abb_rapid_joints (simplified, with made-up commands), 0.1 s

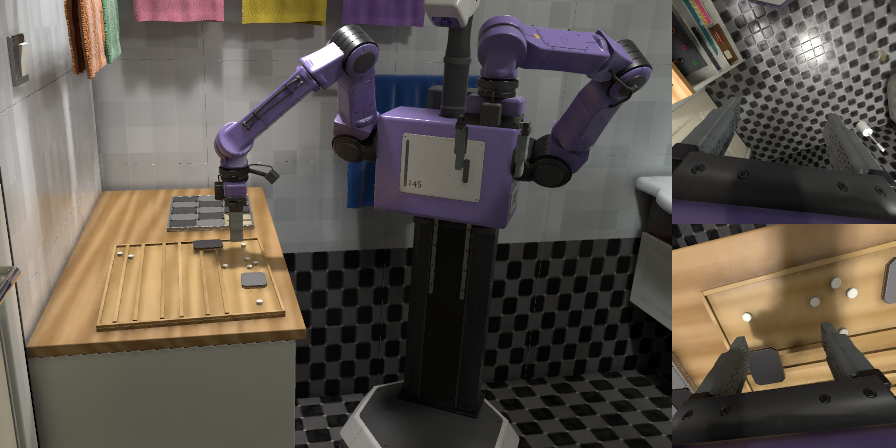R joints 149 -14 -39 121 54 -58 14, 389 -412 71, -1 -1 -100, 83 55 -1, 80. L joints 152 28 49 84 0 -116 77, 485 172 318, 0 0 -100, 0 100 0, 94. Torso joints 652. Base. Camera 1651 367 597, -87 -36 -33, -39 92 3
T_ROB_R: MoveAbsJ [149.3,-14.5,-38.5,120.6,54.3,-57.7,14.1], v10, fine, tool0;
T_ROB_R: g_MoveTo 80.1;
T_ROB_L: MoveAbsJ [152.2,27.5,48.6,83.7,0.4,-116.5,76.7], v10, fine, tool0;
T_ROB_L: g_MoveTo 94.0;
Set_torso [652.1];
Set_base [0.0,0.0,0.0];

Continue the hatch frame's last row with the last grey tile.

T_ROB_R: MoveAbsJ [148.9,-14.7,-29.5,113.5,50.9,-58.4,27.5], v400, fine, tool0;
T_ROB_L: MoveAbsJ [152.2,27.5,48.6,83.6,0.5,-116.5,76.7], v10, fine, tool0;
Set_base [0.1,0.0,0.0];
